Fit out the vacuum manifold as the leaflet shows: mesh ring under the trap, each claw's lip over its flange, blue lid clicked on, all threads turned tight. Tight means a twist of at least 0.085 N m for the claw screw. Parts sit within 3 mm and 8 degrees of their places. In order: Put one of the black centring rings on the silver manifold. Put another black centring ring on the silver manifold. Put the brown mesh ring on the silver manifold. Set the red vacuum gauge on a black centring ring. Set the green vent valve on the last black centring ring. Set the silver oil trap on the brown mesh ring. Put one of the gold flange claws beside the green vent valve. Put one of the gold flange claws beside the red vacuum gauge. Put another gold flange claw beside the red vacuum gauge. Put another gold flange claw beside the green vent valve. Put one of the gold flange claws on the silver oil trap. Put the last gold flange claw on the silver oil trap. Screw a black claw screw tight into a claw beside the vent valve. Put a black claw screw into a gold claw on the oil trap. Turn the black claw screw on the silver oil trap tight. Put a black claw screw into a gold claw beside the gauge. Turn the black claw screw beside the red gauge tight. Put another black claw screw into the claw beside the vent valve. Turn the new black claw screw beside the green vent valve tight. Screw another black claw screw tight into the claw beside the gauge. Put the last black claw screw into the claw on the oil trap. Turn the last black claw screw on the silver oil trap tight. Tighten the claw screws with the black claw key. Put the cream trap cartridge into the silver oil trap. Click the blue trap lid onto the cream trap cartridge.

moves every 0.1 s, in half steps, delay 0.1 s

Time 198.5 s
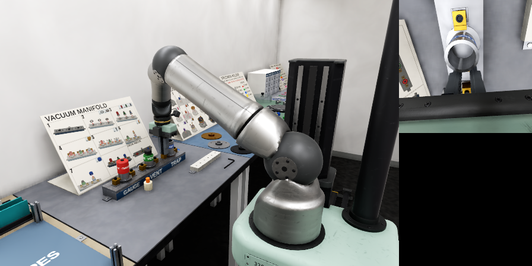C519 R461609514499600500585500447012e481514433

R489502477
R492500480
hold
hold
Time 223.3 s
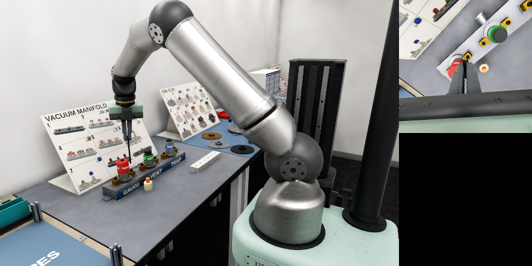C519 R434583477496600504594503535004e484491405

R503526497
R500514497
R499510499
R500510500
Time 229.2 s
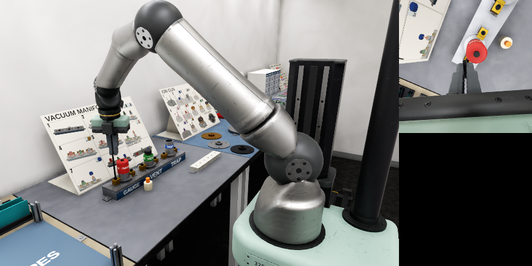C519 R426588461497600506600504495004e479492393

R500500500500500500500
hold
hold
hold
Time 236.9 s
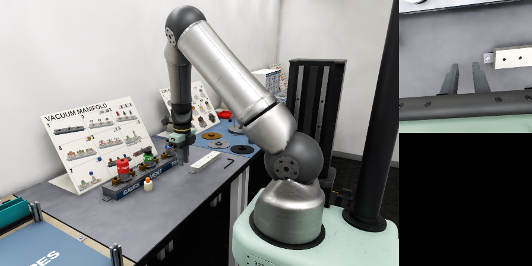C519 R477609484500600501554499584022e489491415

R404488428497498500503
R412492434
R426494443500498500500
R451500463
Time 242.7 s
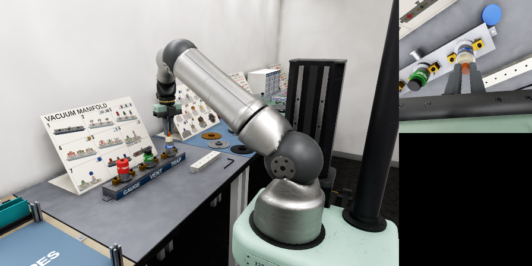C519 R465591520500600499582500557013e486509436

R500512500
R500512500
R500510500
R500510500
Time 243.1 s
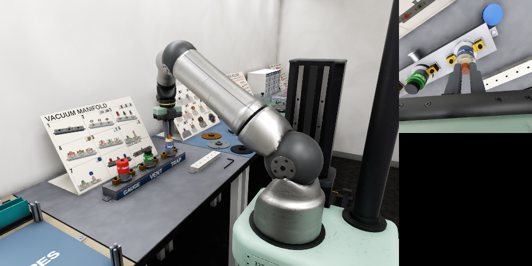C519 R465594520500600499582500557013e486510436

R500510500
R500510500
R500510500
R500512500
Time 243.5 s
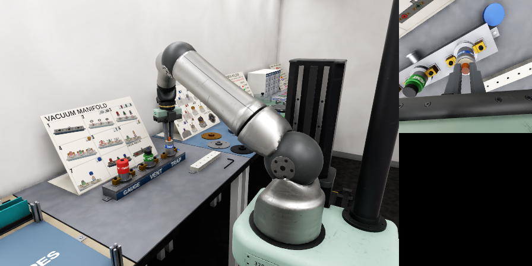C519 R465596520500600499582500557013e486511436

hold
R501504501
hold
R500500500
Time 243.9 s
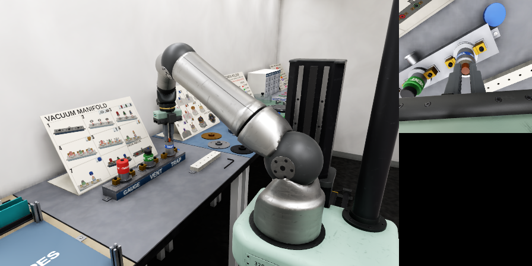C519 R465597520500600500582500557013e486512437

R500500500500502500516
hold
R500500500500500500500
hold
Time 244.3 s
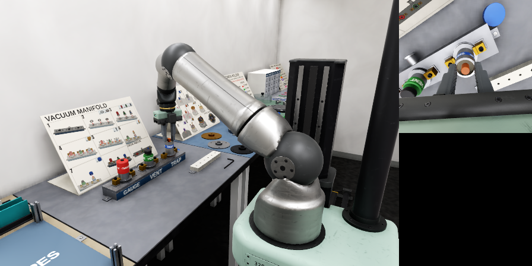C519 R465597520500600500583500556029e486512437

hold
R500484500
R501466504500500500506
R504456524500502500500
R507458548500506500519
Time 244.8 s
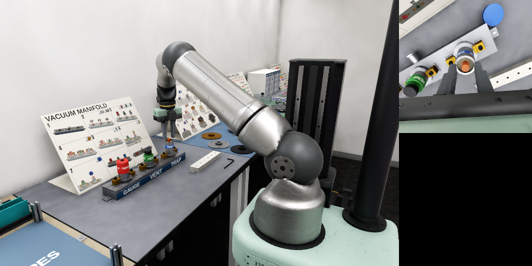C519 R465592521500600500583500556035e487511438

R511478575500510500500
R513502595501510501506
R512538588501510501500
R511566564500508500500
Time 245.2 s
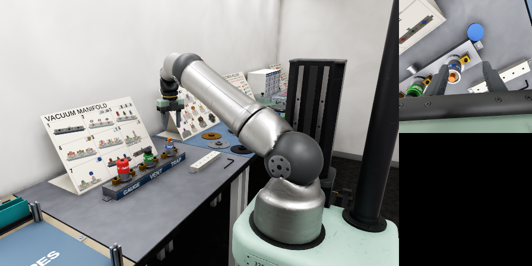C519 R468590539500600500586500550055e495527454

R503588535
R500598514
R499578501
R500552500501500501500
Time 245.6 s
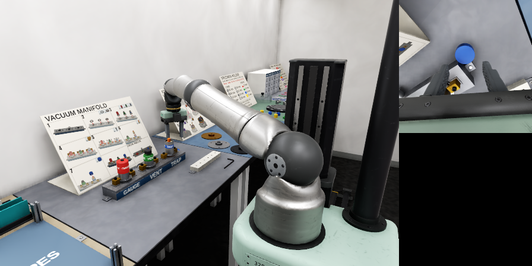C519 R469609545500600499588500548055e498541460

R500526500
hold
hold
hold
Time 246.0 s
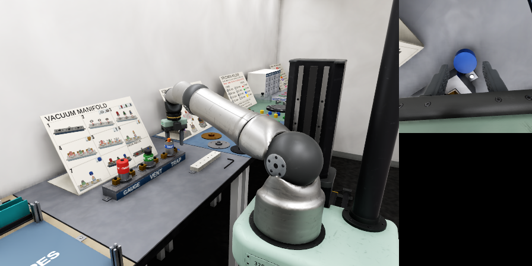C519 R469613545500600500588500548055e497542460

R500518500
R500536500
R500542500
R500536500
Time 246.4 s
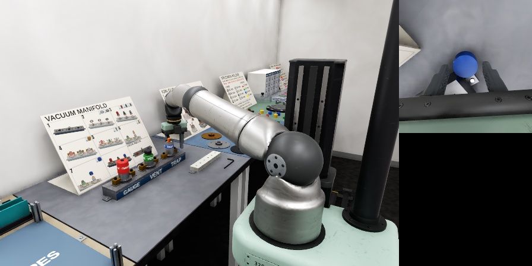C519 R469620545500600500588500548055e497545460

R500522500
hold
hold
hold
R500500500500500500460
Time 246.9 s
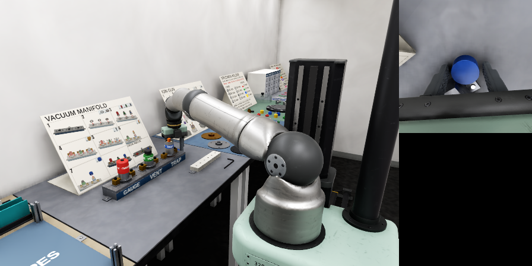C519 R469622545500600500588500548055e497546460

R500500500500500500460
R500500500500500500460
R500500500500500500490
R500500500500500500490
R500500500500500500490
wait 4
R500486500
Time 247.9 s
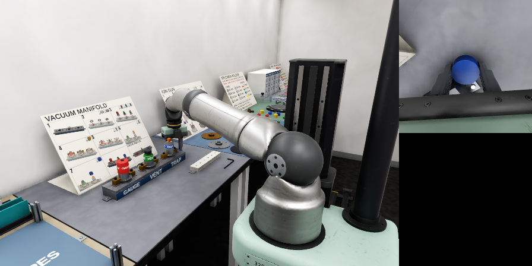C519 R469622545500600500588500548043e497546460

R500468500
R501446499e493476493
R501428499e497468494
R499420499
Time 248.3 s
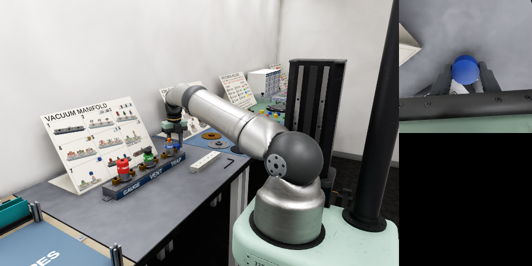C519 R469611545500600500588500548043e496541459

R500418500
R499418496
R497418489
R495430469
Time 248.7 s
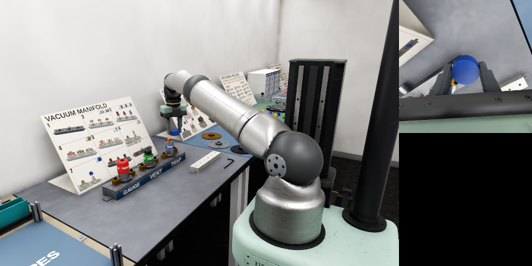C519 R469593544500600500588500548043e498532458

R491446445499498499500
R486468419499494499500
R487492408
R489514422500496500500e464446427
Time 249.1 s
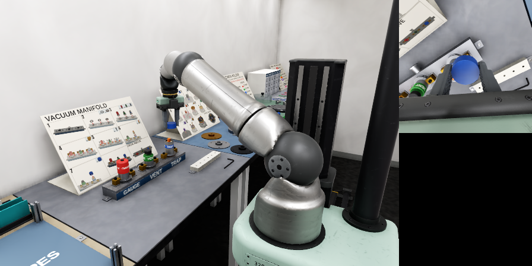C519 R466586528500600500586500550043e490513441

R491532447e473478454
R496538476
R499530493499500499500
R499518499
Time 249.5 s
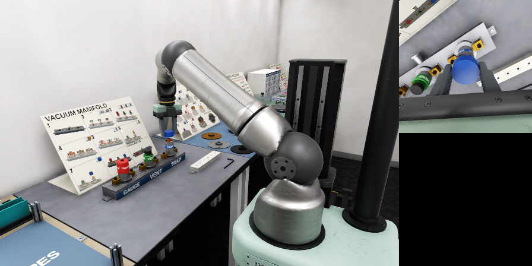C519 R465593520500600499586500551043e486511436

hold
hold
hold
R501508499
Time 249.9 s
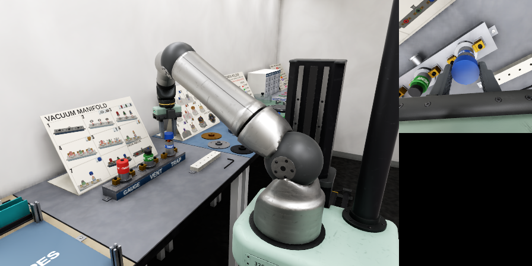C519 R465593520500600499586500551043e485511436

R501516499
R501516499
R503514500
R500512500
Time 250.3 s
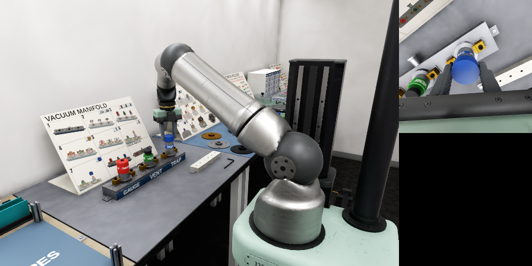C519 R465597520500600499586500551043e485512436

R500512500
R500512500
R500514500
R500514500
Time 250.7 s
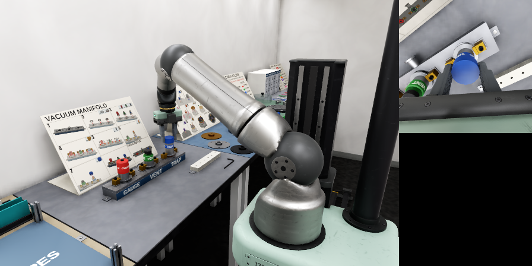C519 R465598520500600500586500551043e485513436

R500514500
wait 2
R500504500
R500496500
R500494500
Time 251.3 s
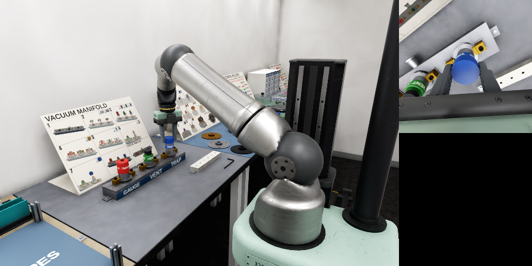C519 R465598520500600500586500551043e485512436

hold
hold
R500500500
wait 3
R500500500500500500515
hold
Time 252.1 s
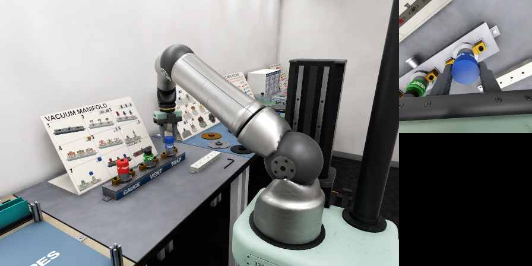C519 R465598520500600500586500551058e485512436

hold
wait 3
R501484499
R502466496500500500504
R510446482
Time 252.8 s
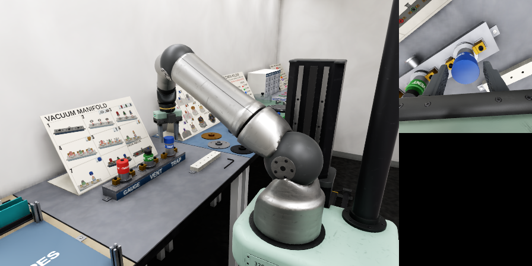C519 R465595520500600500586500551061e485511435

R521434467500500500506
R528430454
R530438450
R525454460
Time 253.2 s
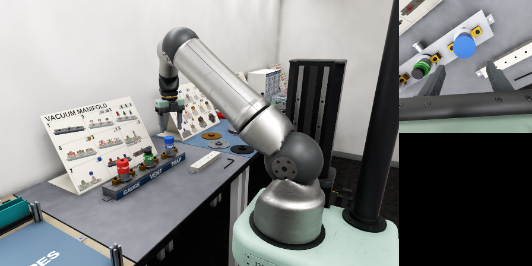C519 R470581512500600500586500551068e489497425

R515472475
R506488489
R503496497500500500503
R500500500
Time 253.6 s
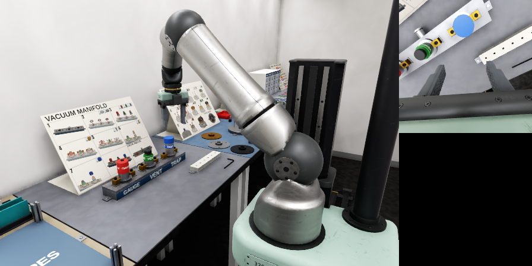C519 R473576507500600500586500551068e491493422

hold
hold
hold
hold
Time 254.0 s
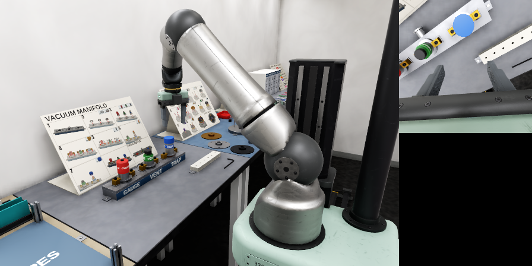C519 R473576507500600500586500551071e491493422

hold
hold
hold
hold
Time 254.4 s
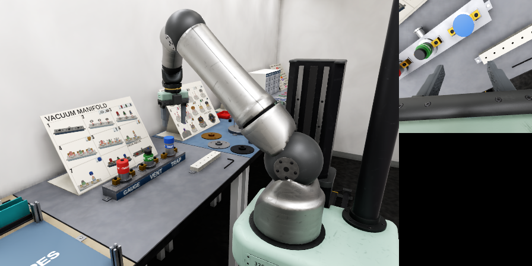C519 R473576507500600500586500551071e491493422

done
